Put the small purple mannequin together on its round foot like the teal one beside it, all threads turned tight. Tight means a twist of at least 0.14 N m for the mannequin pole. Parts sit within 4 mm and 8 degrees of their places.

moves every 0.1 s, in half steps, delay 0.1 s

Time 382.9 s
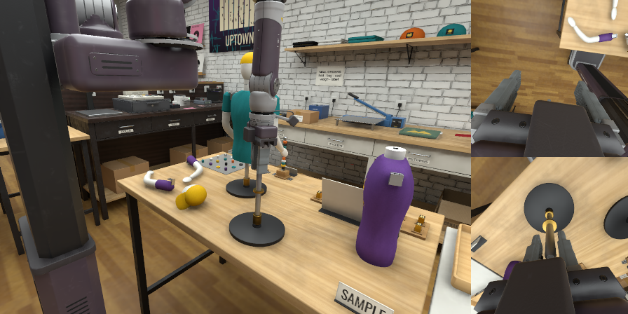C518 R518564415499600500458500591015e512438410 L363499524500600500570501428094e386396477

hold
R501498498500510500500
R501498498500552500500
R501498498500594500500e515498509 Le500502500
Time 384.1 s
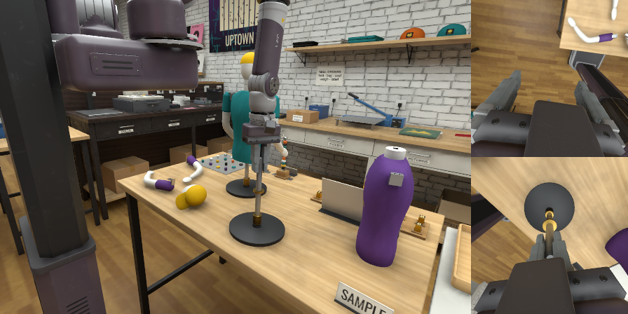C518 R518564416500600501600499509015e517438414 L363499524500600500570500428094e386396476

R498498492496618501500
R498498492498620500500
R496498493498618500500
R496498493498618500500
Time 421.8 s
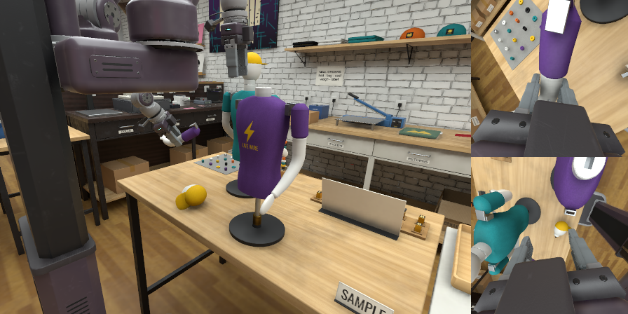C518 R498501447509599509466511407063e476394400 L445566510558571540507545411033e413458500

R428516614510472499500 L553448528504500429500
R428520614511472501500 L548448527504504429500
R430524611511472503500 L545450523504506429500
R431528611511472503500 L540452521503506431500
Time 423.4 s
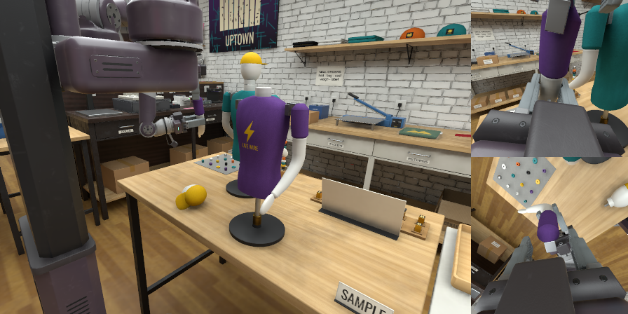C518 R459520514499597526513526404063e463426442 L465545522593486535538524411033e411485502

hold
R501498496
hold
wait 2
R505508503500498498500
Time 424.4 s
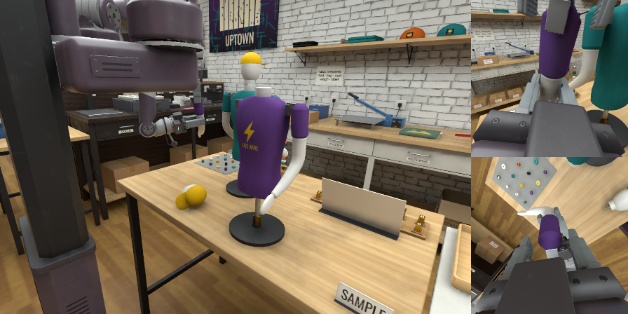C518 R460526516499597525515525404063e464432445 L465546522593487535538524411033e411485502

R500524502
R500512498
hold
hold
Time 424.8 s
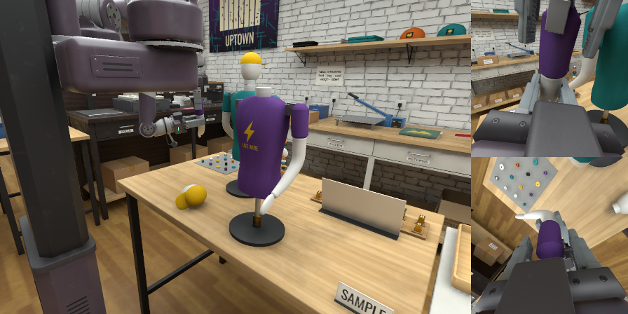C518 R460531517500597526515525404063e464435446 L465546522593486535538524411033e411485502

R499496496500500502460
R500498498500500502460
R501498498500500500460
R500498498500500500490
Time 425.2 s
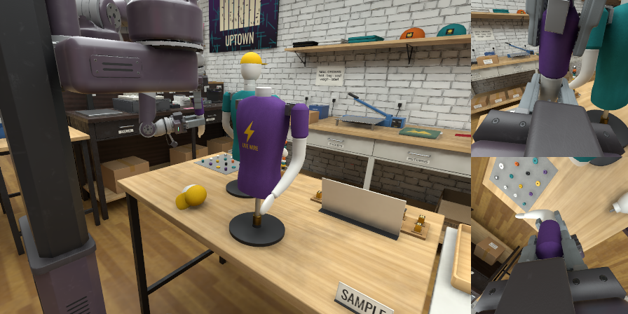C518 R460530517499597526515525404039e464435446 L465546522593487535538524411033e411485502

R499498496502500500490 L499498496500500500529
R499498496502500500490
hold
hold
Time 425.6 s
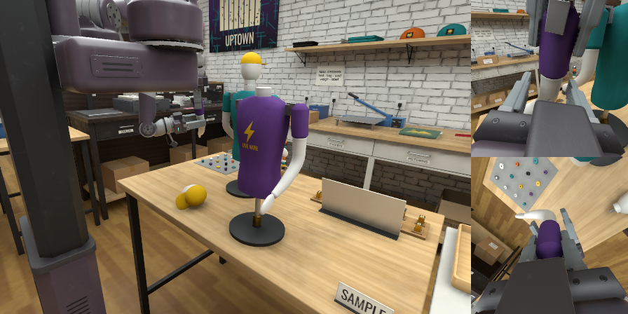C518 R460531517500597526515526405039e464435446 L465546522593487535538524411062e411485502

R501496498
hold
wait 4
L501496496
hold
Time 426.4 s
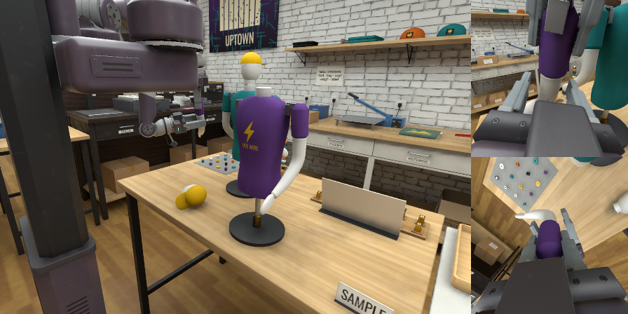C518 R460530517500597526515526404039e464435446 L465545522593487535538524411062e411485502

hold
hold
L479500489
L458504480500500502503
L446510477500500515500
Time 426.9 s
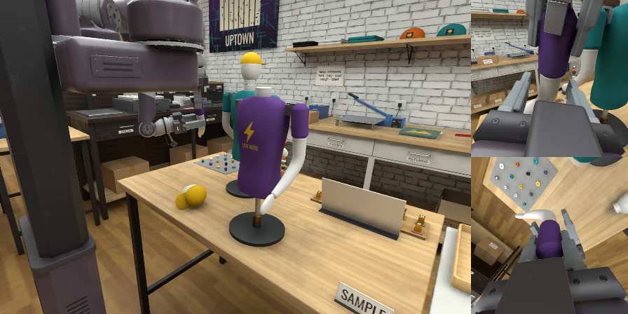C518 R460530517500597526515526405039e464435446 L462546521593487536538524411062e406485502

L447516479497498530504
L458522482494494549500
R502496493500498500500 L470528487494494564505
R511492477495484497500 L472530487493494570500
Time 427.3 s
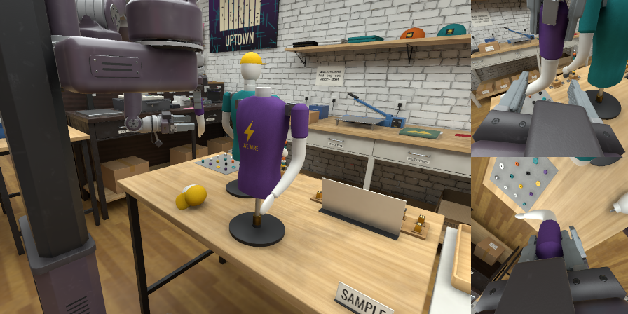C518 R460530517500597526515525404039e464435446 L452550517591514539533531411074e398472502

R518488456490466492500 L470530487494496572504
R522484434485450489500 L465532486494498574500
R527478419482438488500 L461532483494498574505
R529476412483430490500 L456532482494500574500
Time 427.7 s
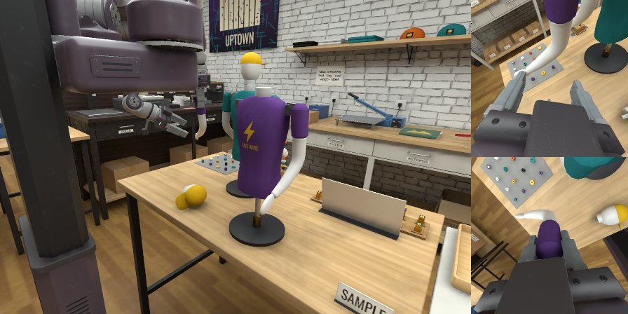C518 R464528507499599517544516412039e466427442 L445558515570559540516541410083e405453499

R532476409483428492500 L452534481494504574509
R534478409486426493500 L446540475492510574500
R535478410488426493500 L440544468491516568500
R535476410490426494500 L440550460486524551500
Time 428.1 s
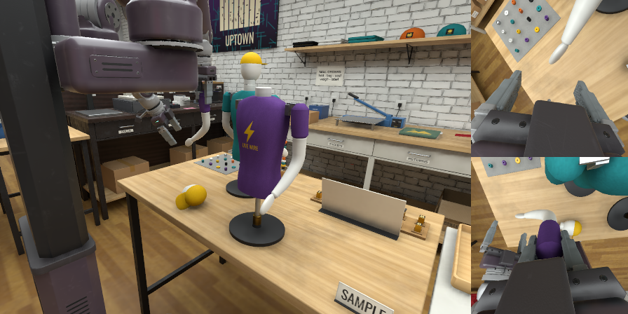C518 R471524488499600507585504447039e470417434 L434566511532589534490539408092e417446495

R534476409491424498500 L444554452484528533500
R534478409493424498500 L466550441485528514500
R535478410495426497500 L493540432488524503500
R534478409496426499500 L520526427491522498500
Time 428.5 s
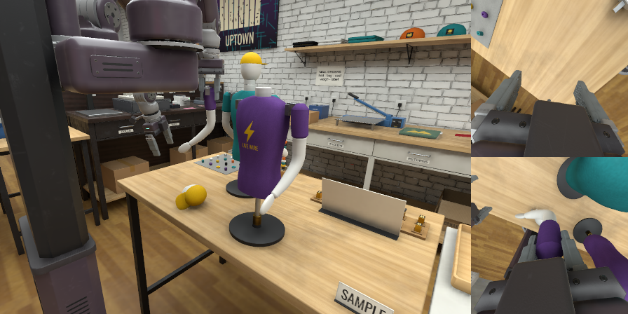C518 R479519469500600502600500501039e474407423 L425578500519596519465525410092e416454496

R536478406498426500500 L545514424495522497500
R542480405498426500500 L555508424498524499500
R543484404498430499500 L557504425498526499500
R544494414498444499500 L558504427495526497500
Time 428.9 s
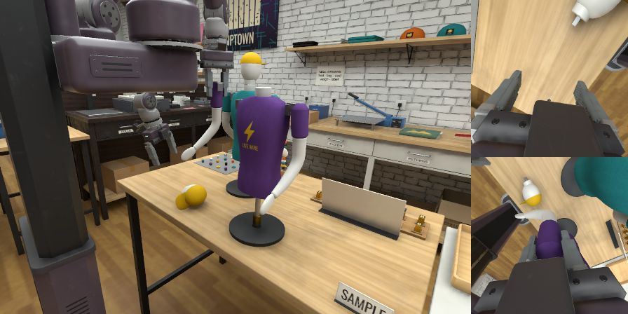C518 R487515450500600501584500554039e478400410 L434581484523597512449522417092e431458489

R543504427498462499500 L556506428495526497500
R537510445498478500500 L556508430495526497500
R528512464 L559510431493526498500
R516510481500498498500 L560514435493524498500
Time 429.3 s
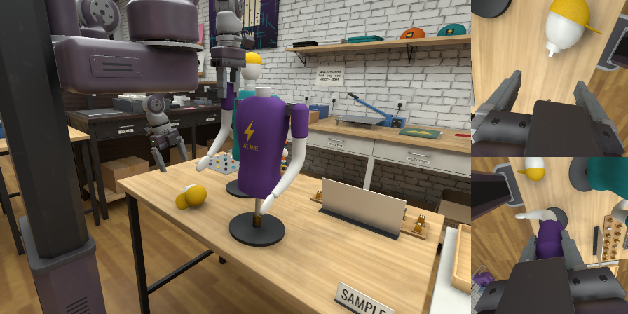C518 R496516436500600500568501573039e483399405 L447583469525597504434520428092e447460475

R504506493 L555516442495522497500
L540520457496518499500
R496500499 L528522472498510499500
L515514486498504499500
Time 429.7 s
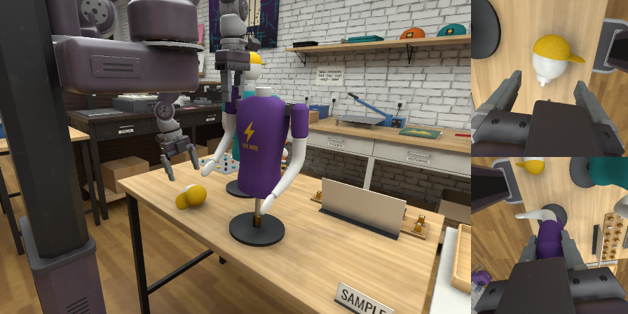C518 R498518434501600500568500573039e483400406 L458588458526597498424518437092e455465464

R498500499
L500498500
hold
hold
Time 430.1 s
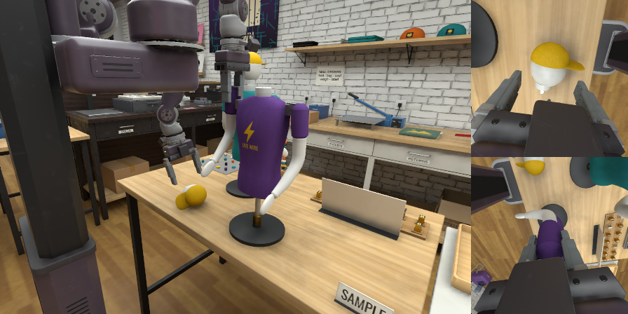C518 R498518434501600500568500573039e483400406 L459589457526597496424518438092e455465463

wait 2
R496498501 L498500500
hold
L498498500
hold
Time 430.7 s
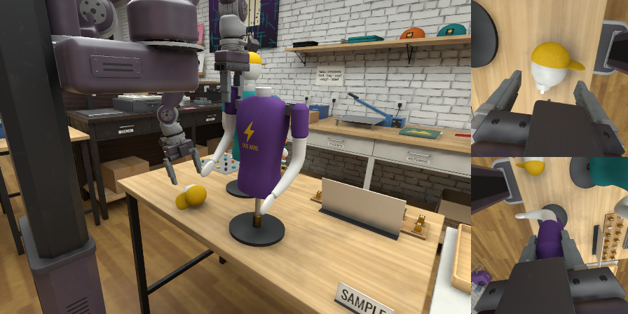C518 R497518435501600500568500573039e483400406 L459589457526597496424518438092e455465464

hold
R499502494
R500504494
R499506496
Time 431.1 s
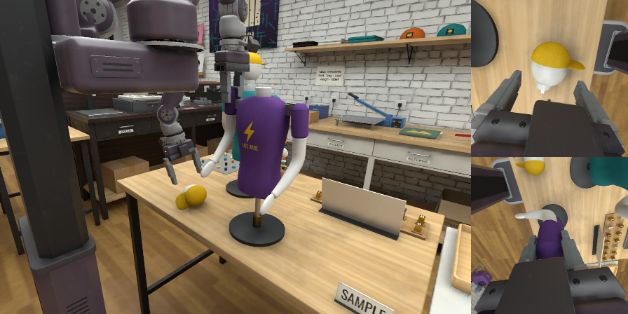C518 R498519434501600500568500573039e483400406 L459589457526597496424518438092e455465464

R497506497
R498506499
R498506499
R498508499
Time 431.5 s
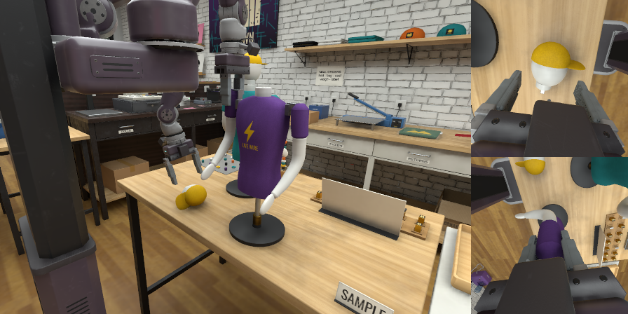C518 R498521434501600499568500573039e484401407 L459589457526597496424518438092e455465464

R498510499
R500514498
R500518498
R498516499
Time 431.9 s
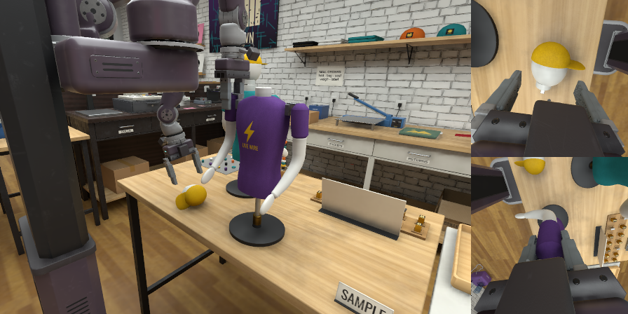C518 R498524434501600499568500573039e485404410 L459589457526597496424518438092e455465464

R498514499
R498508499
hold
hold
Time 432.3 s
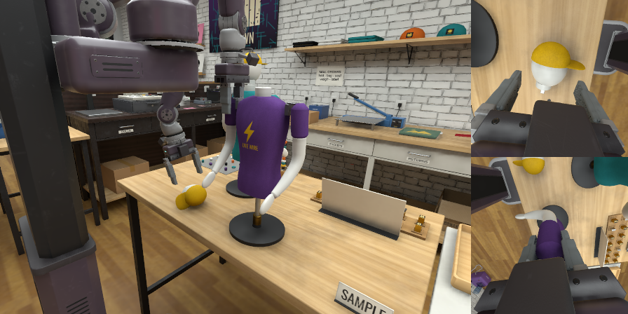C518 R497526434501600499568500573039e486405411 L459589457526597496424518438092e455465464

R499502496500500502500
hold
hold
R497502497500500502521 L504516499
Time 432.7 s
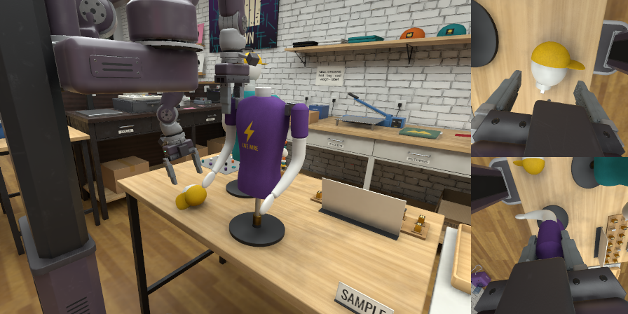C518 R498526434501600500568500573039e486405411 L459589457526597496424518438092e455465464

R497498497 L508534500
R500480498 L510544499
R500458500 L510546498498500500500
R498454499 L511548495
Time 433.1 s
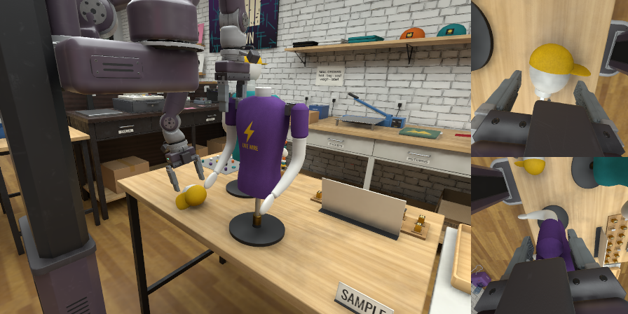C518 R498522434500600500568500573060e485402408 L461598457526597496424517438092e456474464

R498460499 L509550496
R498476499 L510542498
L508530498
L504516499
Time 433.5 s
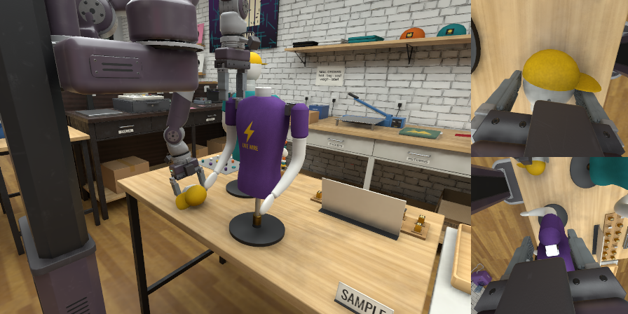C518 R498517434500600500568500573060e483399404 L463608457525597495424517438092e456483462

hold
hold
L498498499502500500460
L498498499502500500460
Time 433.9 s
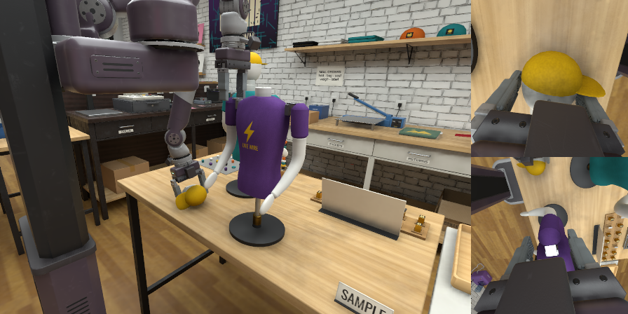C518 R498517434500600500568500573060e483399404 L464608457526597496424518438081e456484462

L500498498500500500460
L500500500500500500490
L498498500500500500490
L498498499500500500490
hold
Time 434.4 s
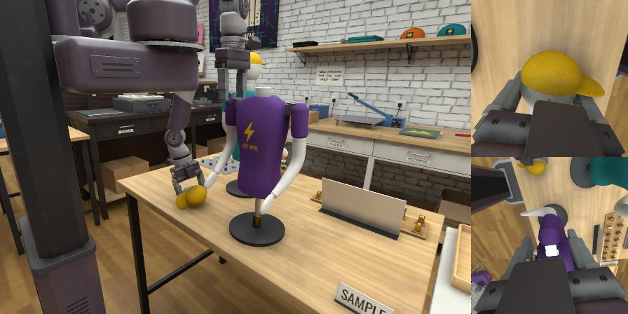C518 R498517434500600500568500573060e483399405 L464608457525597496424517438081e456484462

hold
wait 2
L500478500
L500452500
L505428505504494499500
